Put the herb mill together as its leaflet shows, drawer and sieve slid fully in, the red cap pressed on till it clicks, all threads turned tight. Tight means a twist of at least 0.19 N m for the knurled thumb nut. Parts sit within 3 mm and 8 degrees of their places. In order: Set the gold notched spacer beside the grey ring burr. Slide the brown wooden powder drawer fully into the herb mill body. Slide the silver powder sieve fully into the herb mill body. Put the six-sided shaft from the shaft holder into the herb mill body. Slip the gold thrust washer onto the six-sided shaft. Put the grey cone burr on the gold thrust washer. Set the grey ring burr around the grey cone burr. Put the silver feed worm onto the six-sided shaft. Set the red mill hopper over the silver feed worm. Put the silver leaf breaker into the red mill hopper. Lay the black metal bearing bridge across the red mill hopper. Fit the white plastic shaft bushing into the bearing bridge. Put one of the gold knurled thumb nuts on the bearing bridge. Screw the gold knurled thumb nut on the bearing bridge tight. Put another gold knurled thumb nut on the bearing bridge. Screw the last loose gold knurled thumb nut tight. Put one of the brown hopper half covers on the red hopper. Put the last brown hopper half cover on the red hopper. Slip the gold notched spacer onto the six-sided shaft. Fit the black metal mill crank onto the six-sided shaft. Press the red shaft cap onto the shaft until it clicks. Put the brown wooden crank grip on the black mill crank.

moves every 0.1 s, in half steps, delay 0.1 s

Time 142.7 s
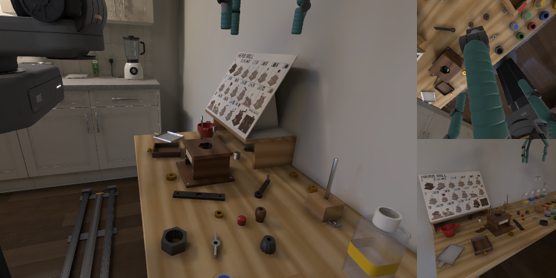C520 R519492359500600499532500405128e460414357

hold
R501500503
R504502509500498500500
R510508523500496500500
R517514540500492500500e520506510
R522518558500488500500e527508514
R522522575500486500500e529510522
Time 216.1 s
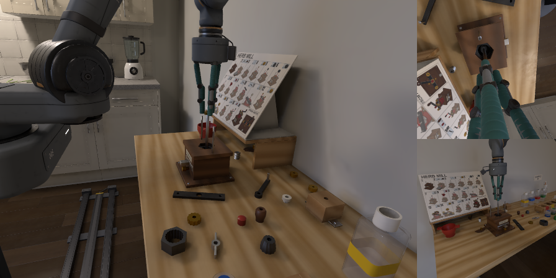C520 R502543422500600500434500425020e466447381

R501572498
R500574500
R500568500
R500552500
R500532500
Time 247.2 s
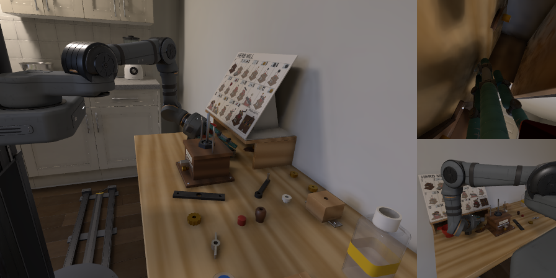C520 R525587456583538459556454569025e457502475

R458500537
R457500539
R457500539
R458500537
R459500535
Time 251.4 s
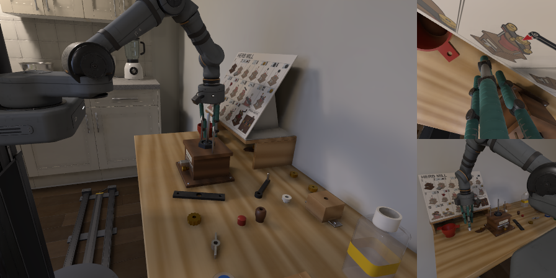C520 R507579472504600502599495509035e469466443

hold
R500514500
R500530500
R500536500
R502530501
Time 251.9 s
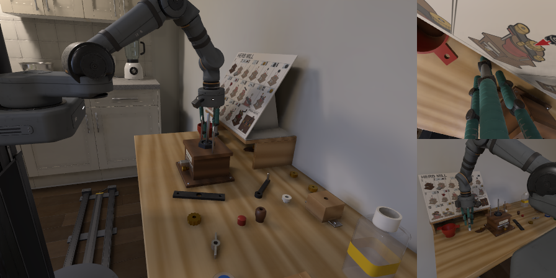C520 R507583472504600502599496509035e470468444

R500526500
R500520500
R500512500
R502504501
hold
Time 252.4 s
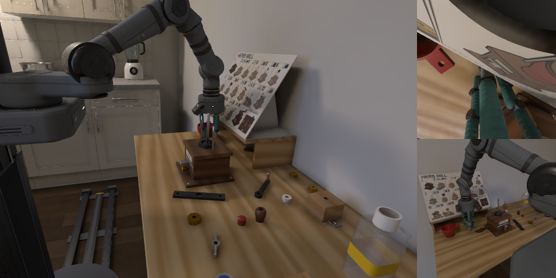C520 R507589472504600502599496509035e472472445

hold
R500500500500500500465
hold
hold
hold
hold
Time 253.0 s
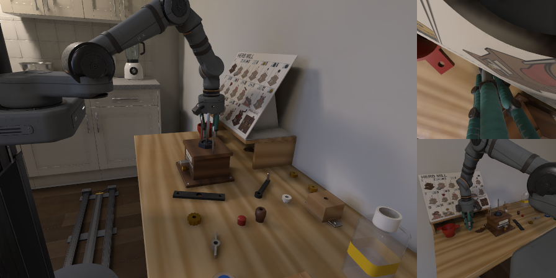C520 R507589472504600502599495509021e472472445

hold
hold
hold
hold
hold
R498474499
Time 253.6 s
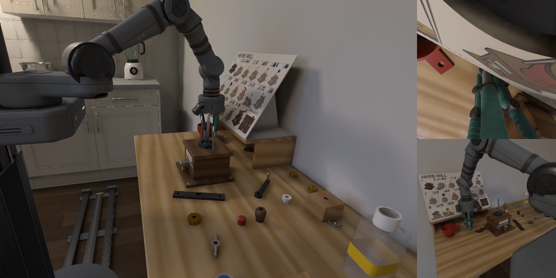C520 R507589472504600502599495509020e472472445

R498448495
R496422478499504502500
R495408461498510504500
R498398452498512504500
R498396447498512504500
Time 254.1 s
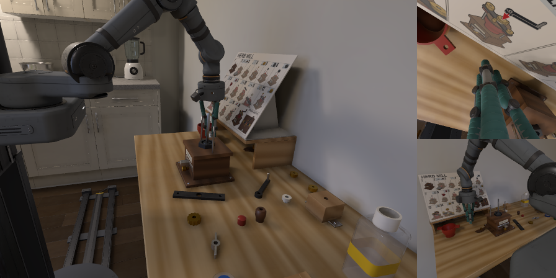C520 R507573468504600502600495506020e467462439

R496396446498512504500
R497398445498512504500
R498402438497514505500
R497410431497514505500
R497428415498514504500
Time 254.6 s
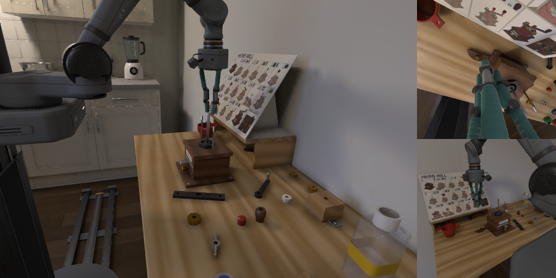C520 R506545453503600501600498494020e457449424

R497446402498514504500
R496468399498512504500
R498488409498510504500
R498498434498508504500
R499500459
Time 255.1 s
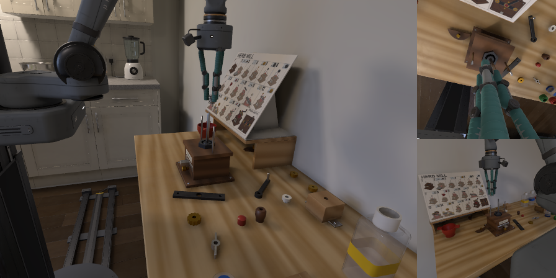C520 R505533428500600501598500482020e451444409

R498500481497502501500
hold
R500500500
hold
R499504497
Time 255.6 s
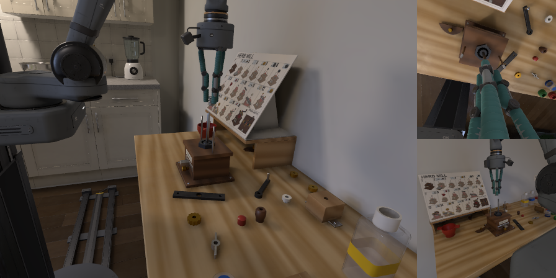C520 R505532423499600500598501480020e451444407

R495514493498498499500
R491522491
R491522491499498497500
R494518495
R496516498
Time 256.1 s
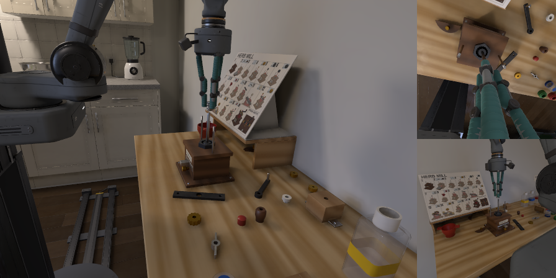C520 R503536421500600499598500482020e450443406

R500514500
R500510500
R500504500500498500500
hold
R500498500
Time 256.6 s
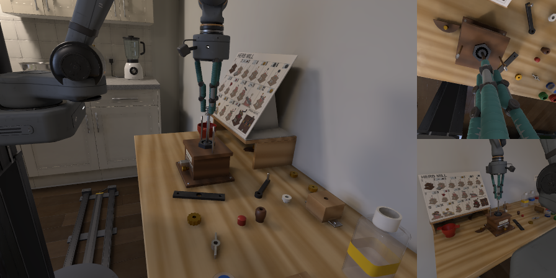C520 R503540421501600499598499482020e450444406

R500502500
R500522500
R499544502
R499560502
R498568504
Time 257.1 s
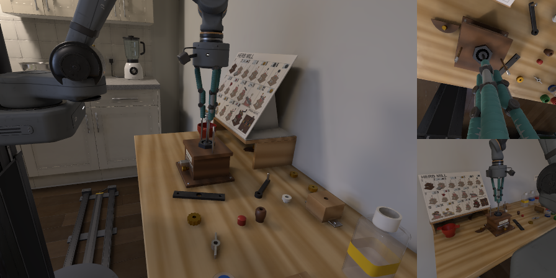C520 R503546421500600499598499483020e452445406

R496566503
R499558502
R499544502
R497530501
R498512499
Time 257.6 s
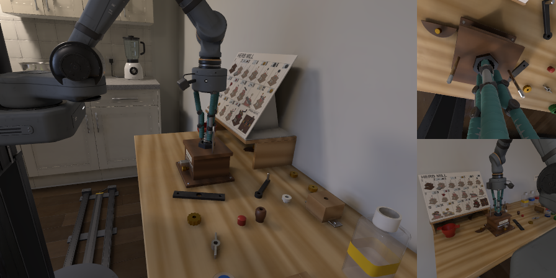C520 R502561422500600499598499483020e459449409

hold
hold
R500502500499498502510
hold
R500502500500500500500
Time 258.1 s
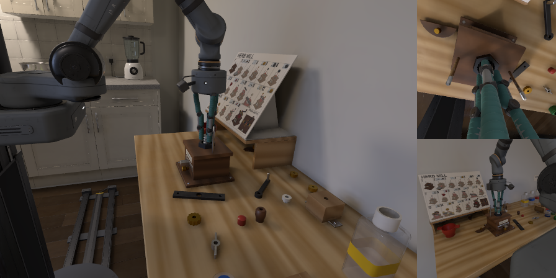C520 R502562422500600499599499484022e460449409

hold
hold
hold
hold
R500476500
R500446500
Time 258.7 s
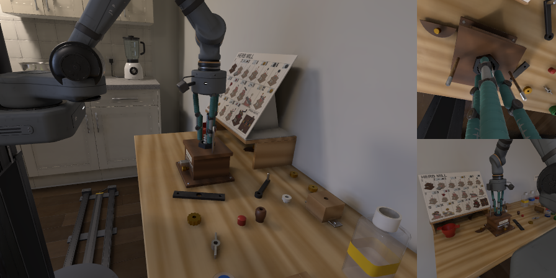C520 R502562422501600499599499483030e460449409

R500420500
R498408504
R498410512499496502500
R497420528499488502493
R492452559499472502500
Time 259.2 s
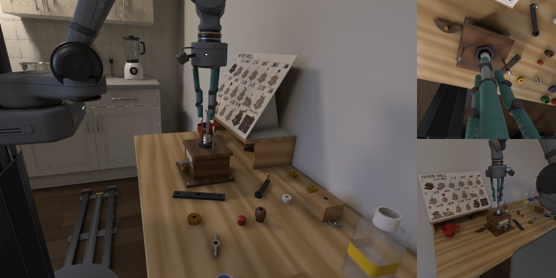C520 R502542423501600499599499485030e450444407

R486482592499454502500
R484498613499448502500
R482504621500448500500
R481514619500450500500
R481526614500450500500
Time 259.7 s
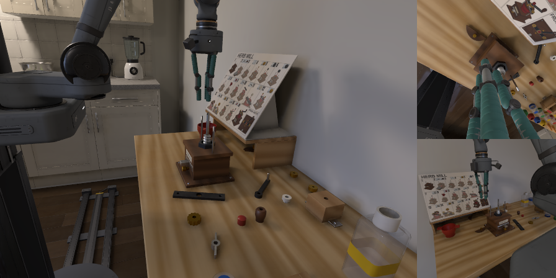C520 R499536447501600499597500523023e450445419

R483542611502448501500
R486556605502450501500
R486568596502450501500
R487574590503452499500
R488578588503452499500
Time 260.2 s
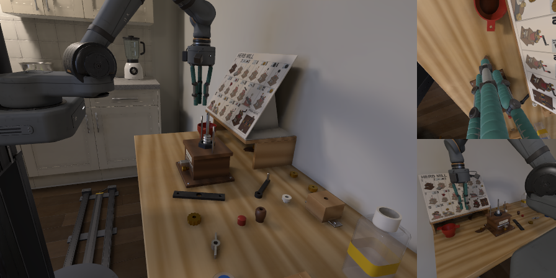C520 R494548476500600498575502566023e455452440

R488578588503452499500
R490570580503458499500
R491558565503466499500
R494538542503476499500
R499522524503486499500
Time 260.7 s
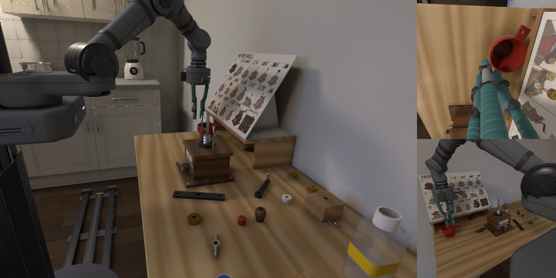C520 R491568498499600498543502590023e459466459

R501510512503494499500
R503502504503498499500
R501500498
hold
R500502500
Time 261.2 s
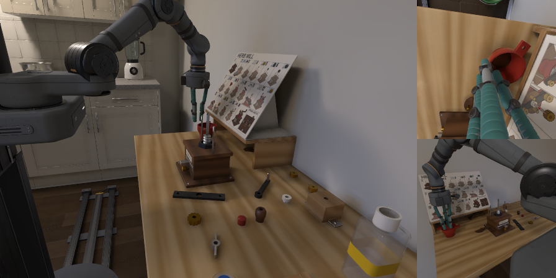C520 R491571502500600499536501593023e459468461

R501516503
R501530503
R501532503502502501500
R502526501
R501522498
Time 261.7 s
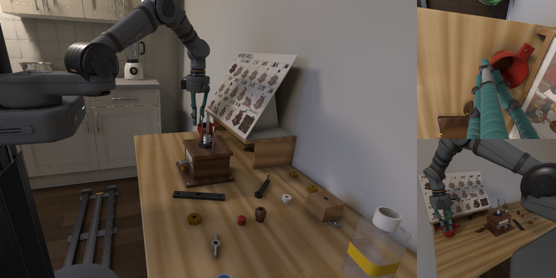C520 R491576502500600500537500593023e460471463

R500518500
R499510502
hold
hold
hold
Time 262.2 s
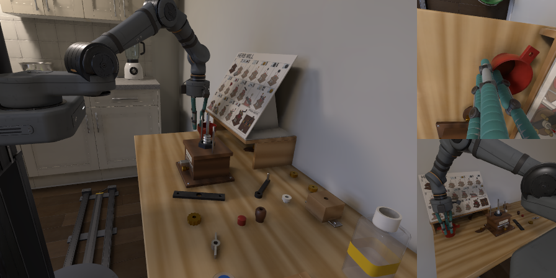C520 R491579502500600500537500593023e461473463

R500500500500500500477
hold
hold
hold
hold
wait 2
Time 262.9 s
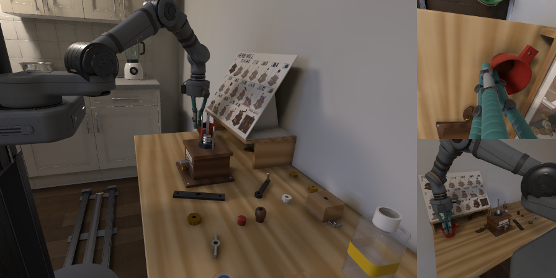C520 R491579502500600500537500593008e461473463

hold
hold
hold
hold
hold
R480500492
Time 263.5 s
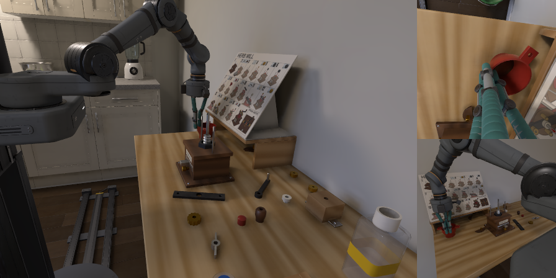C520 R491579502500600500537500593007e461473463

R458498485e480482483
R447498481
R447498481
R458500485
R470502489
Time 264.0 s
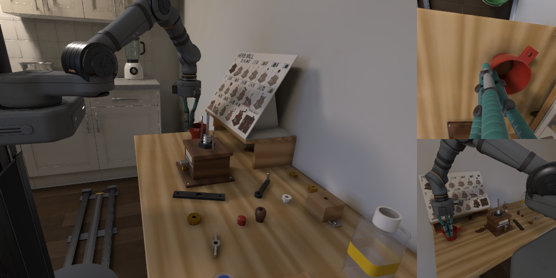C520 R481579499500600501537499593007e456468460

R485502494
hold
hold
R500502500500500500515
hold
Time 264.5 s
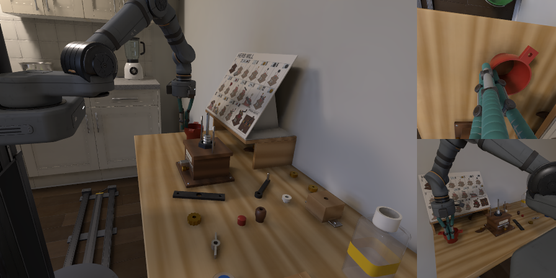C520 R477579497500600501537500593007e454466459

hold
hold
hold
hold
hold
hold
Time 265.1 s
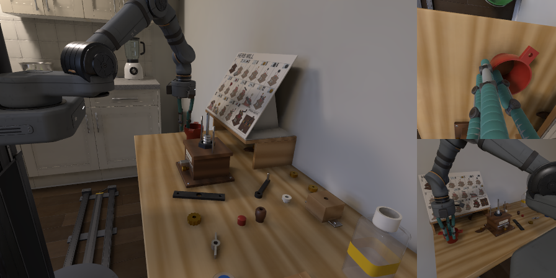C520 R477580497500600501537499593022e454466459

R500476500
R500456500
R502458501500508500500
R506472501500522500540
R513486500499540502540
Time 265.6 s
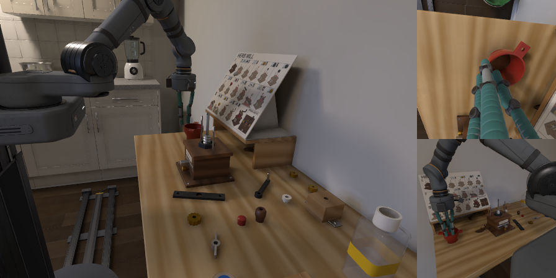C520 R477572497500600501541499591022e452463457

R518496500499556502540
R520500501497564501540
R521500504498566499540
R521502502500566500540
R520500501500564500540
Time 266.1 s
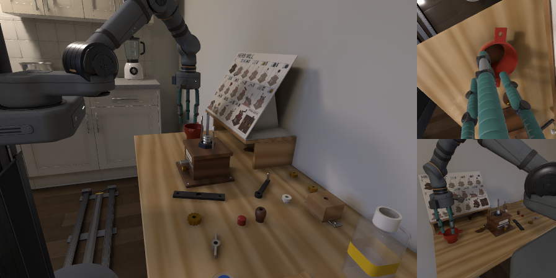C520 R482571498500600500583500556057e454463458

R520500501500564500538
R519500503500564500500
R519500503500564500500
R517500502500558500500
R511500501500534500500
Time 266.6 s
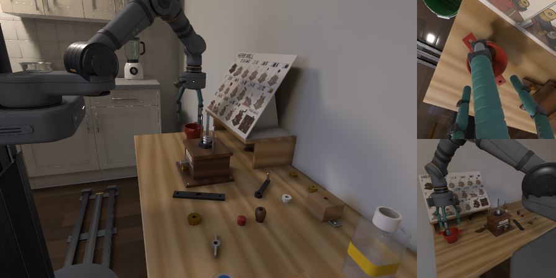C520 R487571498500600500600500498100e457465459

R504500500
hold
hold
R497516501
R497532501
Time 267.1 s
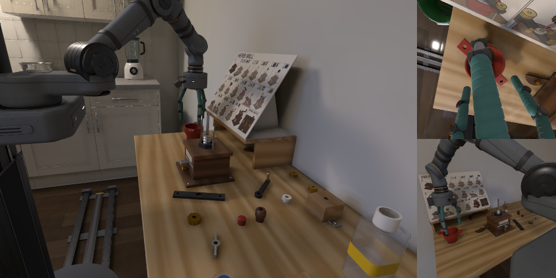C520 R488571498500600500599500489100e458465459

R499536502
R500532500
R500526500
R500522500
R500512500
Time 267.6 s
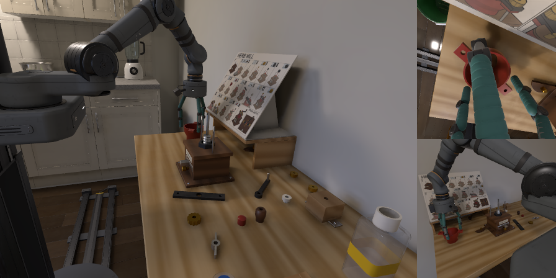C520 R488580498500600500599500489100e460470462

R500504500
hold
hold
R500500500498500499460
R500500500498500499460
R500500500500500500460
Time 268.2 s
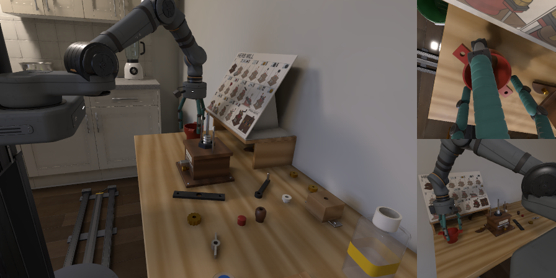C520 R488581498500600499599500489096e460470462

R500500500500500500460
R500500500500500500490
R500502500500500500490
R500502500500500500490
hold
